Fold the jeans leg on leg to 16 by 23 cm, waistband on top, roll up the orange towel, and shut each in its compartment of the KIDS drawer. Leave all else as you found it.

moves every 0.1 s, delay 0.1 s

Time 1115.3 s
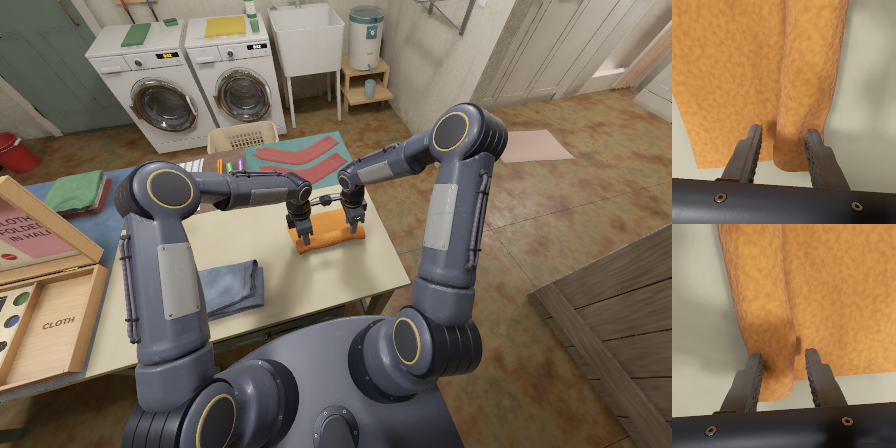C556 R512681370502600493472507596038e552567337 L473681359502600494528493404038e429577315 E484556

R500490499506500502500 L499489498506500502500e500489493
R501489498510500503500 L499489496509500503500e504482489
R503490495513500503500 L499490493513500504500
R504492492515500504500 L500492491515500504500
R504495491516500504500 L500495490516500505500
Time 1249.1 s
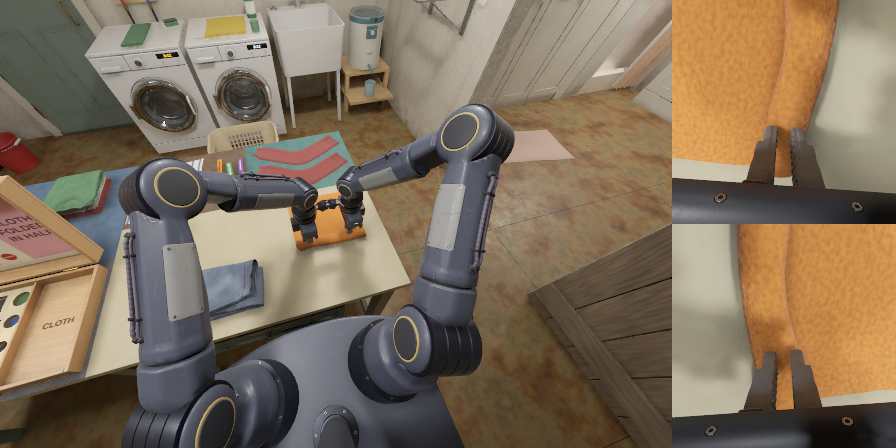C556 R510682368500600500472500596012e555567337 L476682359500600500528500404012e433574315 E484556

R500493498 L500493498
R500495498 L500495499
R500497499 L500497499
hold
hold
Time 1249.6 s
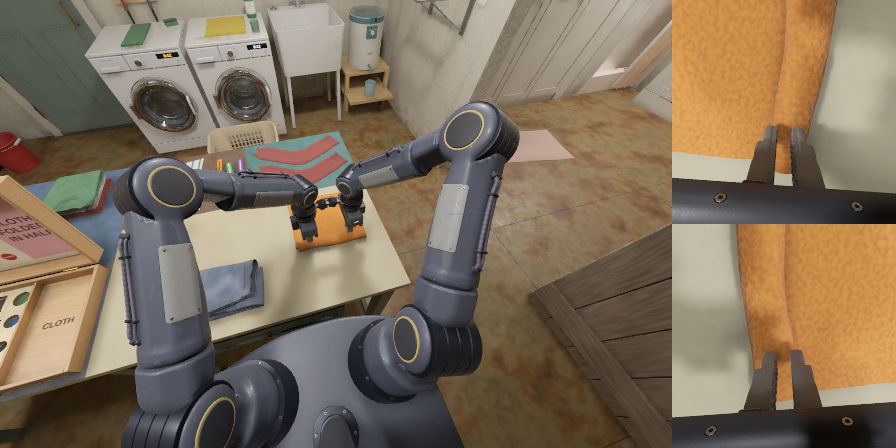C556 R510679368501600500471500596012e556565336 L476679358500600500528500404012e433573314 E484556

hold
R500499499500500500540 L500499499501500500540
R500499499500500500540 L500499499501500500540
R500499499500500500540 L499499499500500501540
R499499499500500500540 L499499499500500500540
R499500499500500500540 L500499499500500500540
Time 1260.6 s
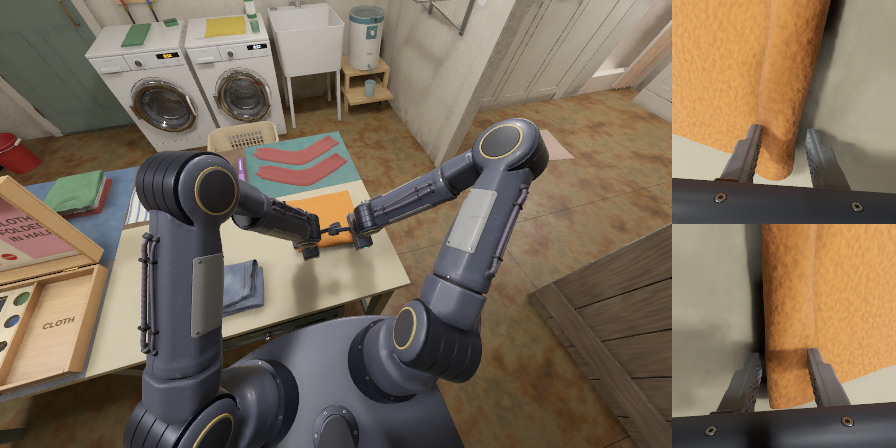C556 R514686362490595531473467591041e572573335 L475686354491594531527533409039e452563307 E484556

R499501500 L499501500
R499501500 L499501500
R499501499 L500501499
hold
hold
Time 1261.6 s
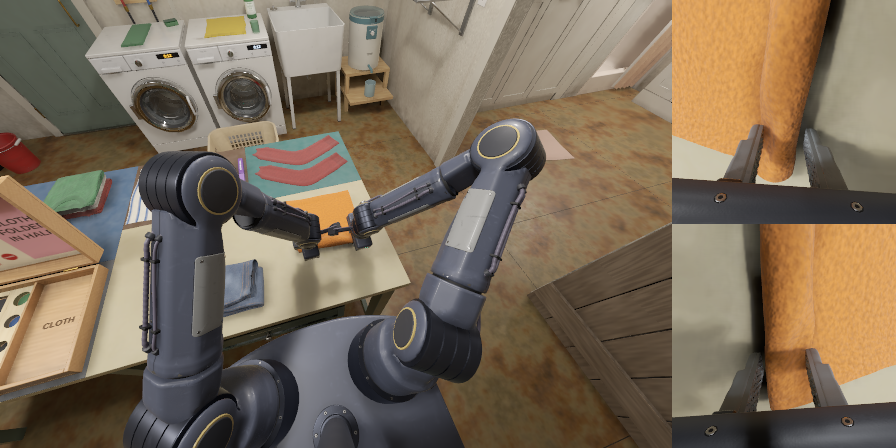C556 R514686362491594532474467591035e572573336 L475686354491595531526533409035e452563307 E484556

R500501499500500500497
L499500499500500500497
R499500499500500500497
R499500499 L500500499500500500497
R499501499500500500497
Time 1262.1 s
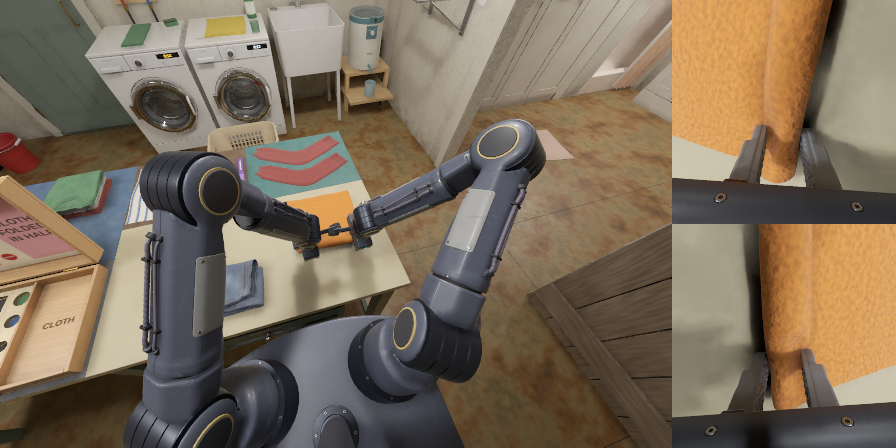C556 R514686362491594532474467591029e572573336 L475686354491594532526533409027e452563307 E484556

L500500499500500500497
R500500499500500500497 L499501499
R499501499 L499501499500500500497
R499501499500500500497 L499501499
L499501500500500500497
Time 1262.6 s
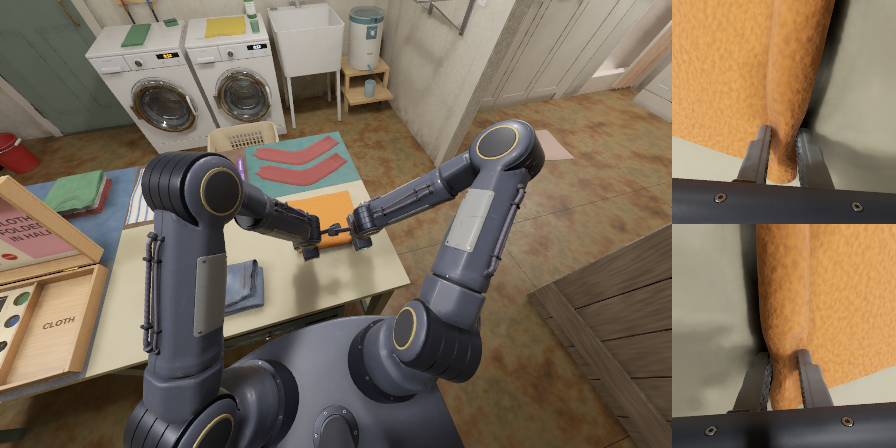C556 R514687362491594532474467591021e572574336 L475687354490594532526533409022e453563307 E484556

R500501499500500500497
L499501499500500500497
R500501499500500500497
L500501499
R500502499
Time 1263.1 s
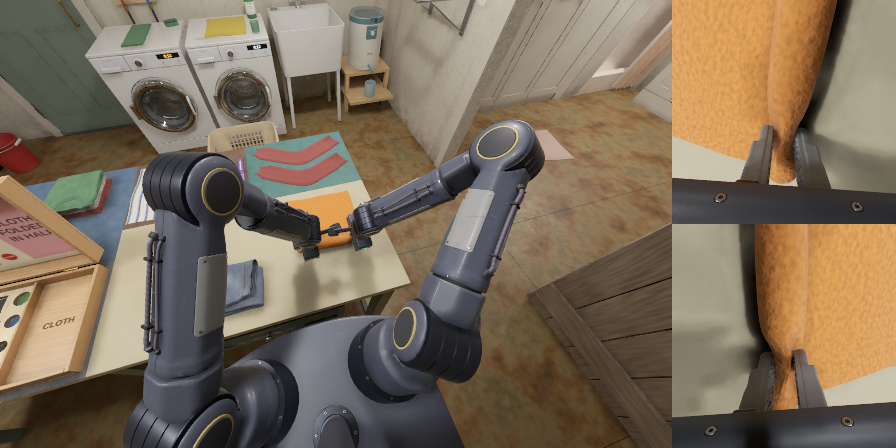C556 R514687363490594532474466590017e572574337 L475687354490594532526533409018e453564308 E484556

hold
L499502499
R500501499
R500501499499500499500
L499501499
R500502499
R500502498
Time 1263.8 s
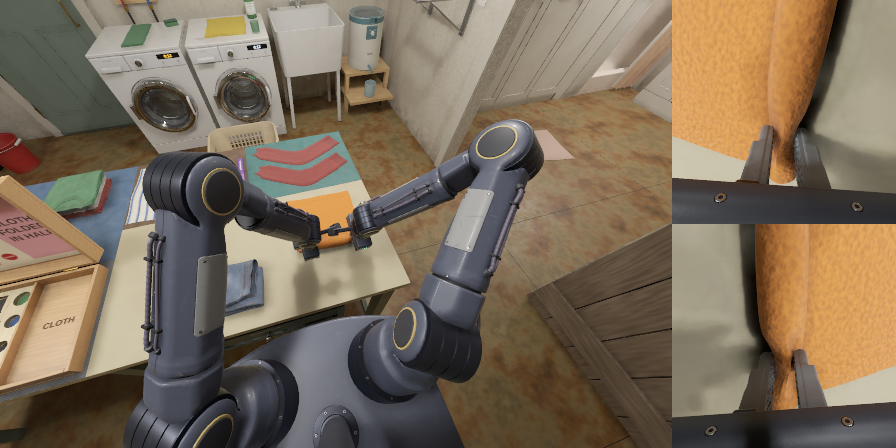C556 R514687363491594532473467591017e572574337 L475687354490594532526533409018e453564308 E484556

L500502498
R500501498
hold
R500502497 L500502497
hold
R501502497 L500502497500500499497
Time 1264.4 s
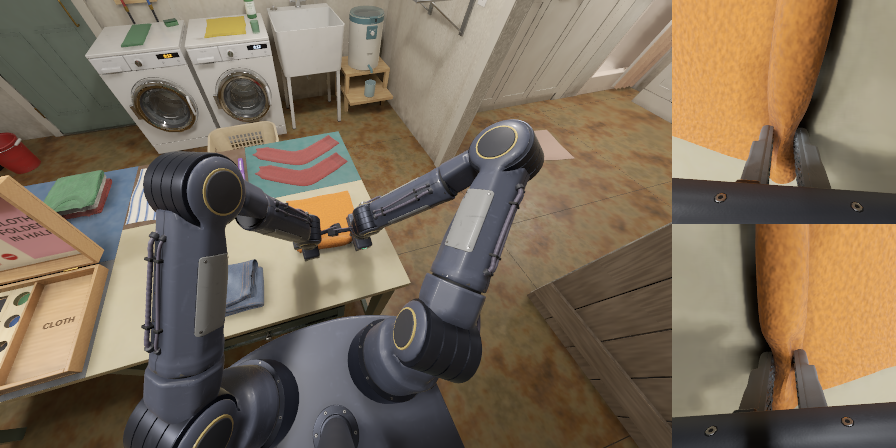C556 R514687362491594532473467591017e572574337 L475687354490594532526534409018e453564307 E484556

L500502496500500499508
R501502497
hold
R500502497 L500502497499500500508
R500502497
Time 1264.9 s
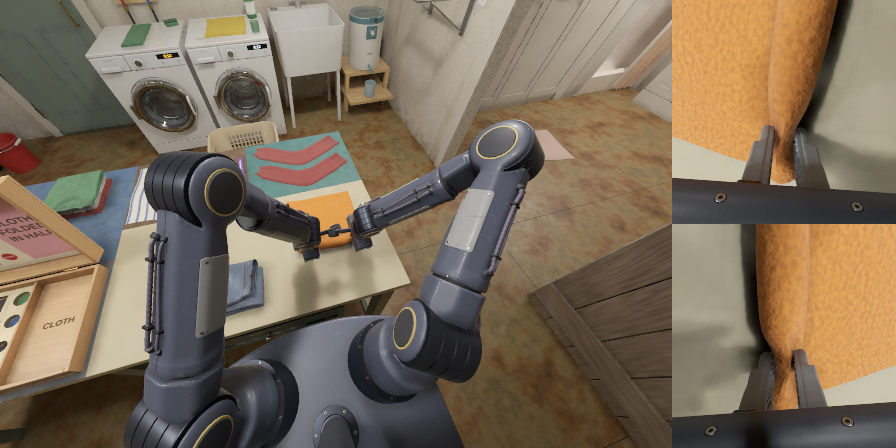C556 R514687362491594532473467590017e572574336 L475687354491594533526534410017e454563307 E484556

R501502496 L500503496
hold
R501503497 L500502496
hold
hold
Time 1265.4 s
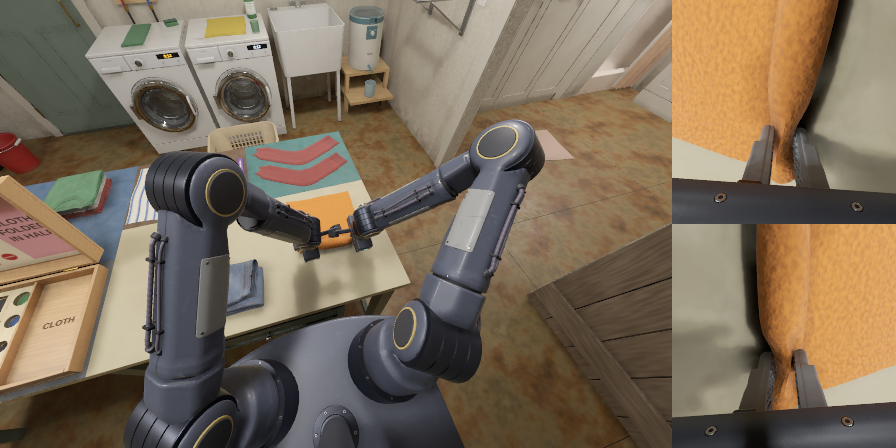C556 R514687362491594532473467590017e572574336 L475687353491594533526534410017e454563307 E484556

hold
R500502497499500500495 L500502497499499500505
hold
hold
R501502498499500500495
R501502498
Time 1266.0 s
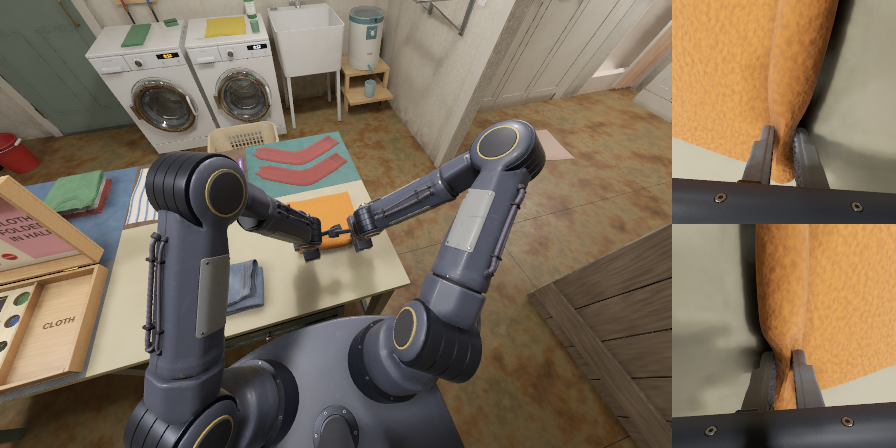C556 R514687361490594532473467590013e572574336 L475687353490594532527534410015e454563307 E484556

L499502498499500500505
R500502498
R500502498500501499496 L500502498500500499505
hold
R501503498499500500505 L500502497499500500505
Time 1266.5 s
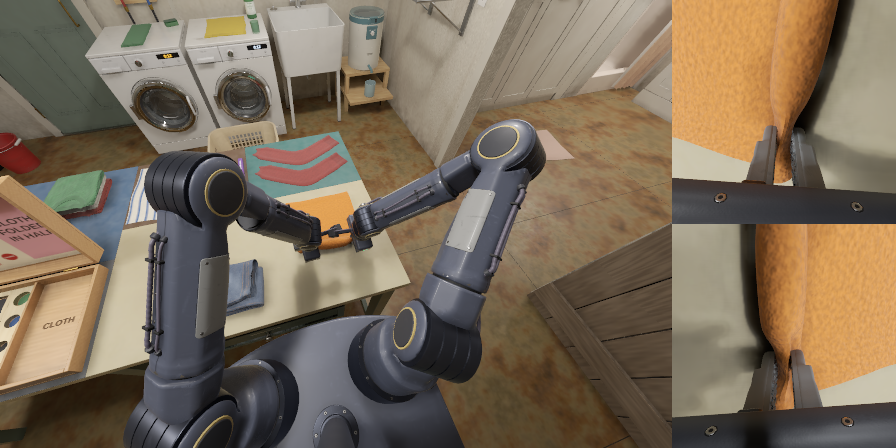C556 R514687361491594532474466590012e572574336 L475687353491594533527534410012e454563307 E484556

hold
hold
R501501496498500499500 L500501496498500499500
R502499494497500498500 L500500493497501499500
R503498491495500498500 L501498490495501498505
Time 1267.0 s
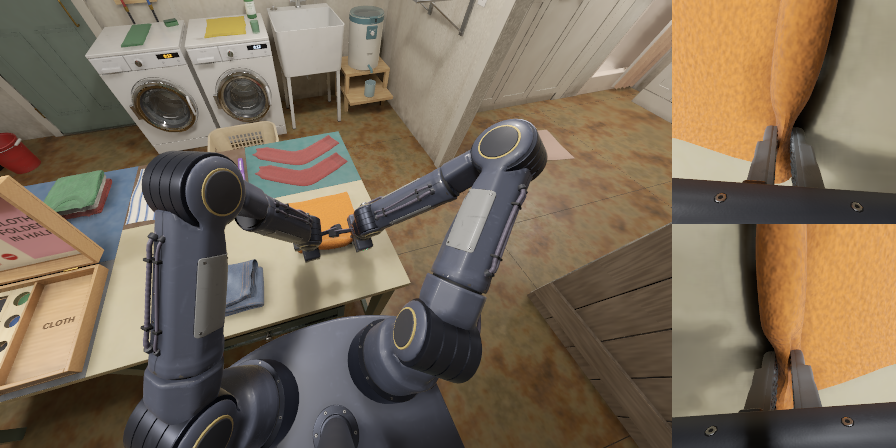C556 R514686361491595531473468591011e572573336 L476686352491595531527533409011e454563307 E484556

R503496489493500497505 L501496487492500497500
R503495488491501497500 L502494486490500497505
R503495488489501497505 L502494487489500497500
R502496491488500496500 L502496490488500497500
R501497494488500496500 L501497494488500496500
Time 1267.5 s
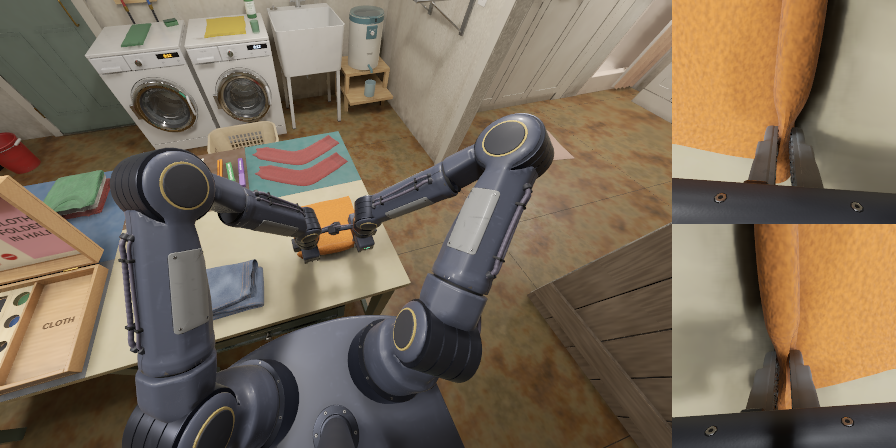C556 R516684356496599516473483595009e571569334 L477684346495599516527516405010e443563308 E484556

R500498496487500496505 L500498496487500496500
R501498498486500496500 L500498497487500496500
R500498499486500496500 L500498498486500496500
R500499499487500496500 L500498499486500496500
R499499499487500496500 L499499499486500496500
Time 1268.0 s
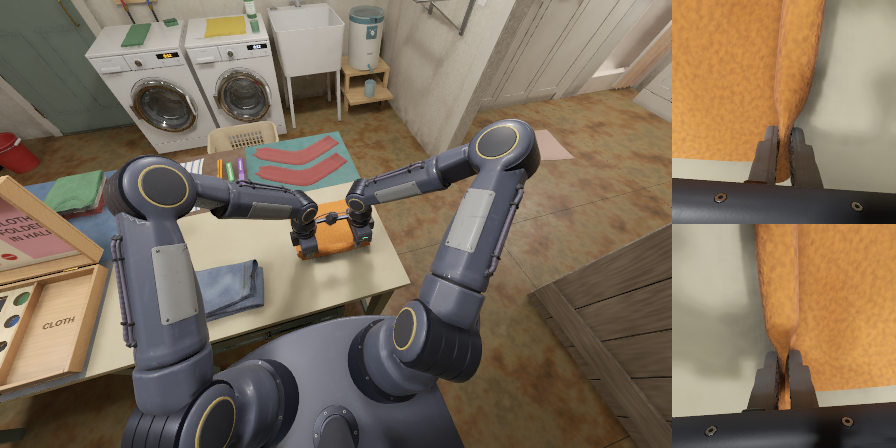C556 R516683355503600492472509596008e571574337 L477683345503600491527491404010e431571313 E484556

R500499500487500496500 L499500499487500496500
R500500500487500496500 L499500500487500496500
R499500501486500496500 L499500501487500496500
R499500502487500496500 L498500502487500496500
R498500502487500496500 L498500503487500496500
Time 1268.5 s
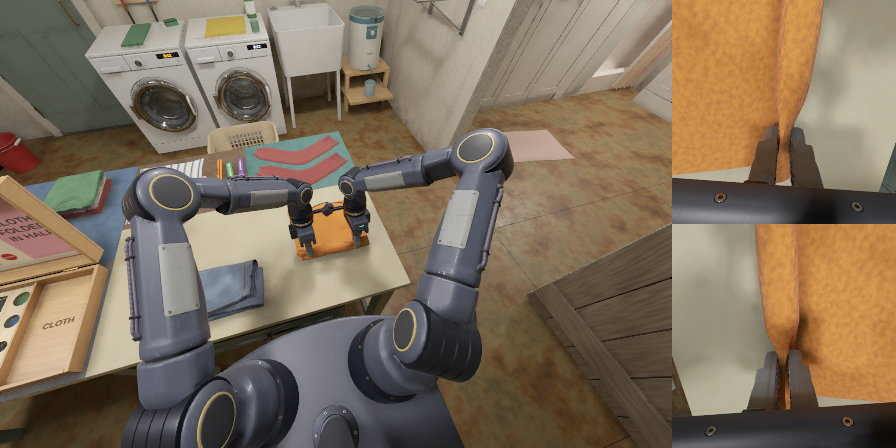C556 R516683355509594467474534590008e568582343 L477683346510594468526466409010e426582318 E484556

R499500502489500496500 L499500502489500497500
R499501502493500497500 L499500501492500498500
R500500500497500499500 L499500500
R500500499
hold
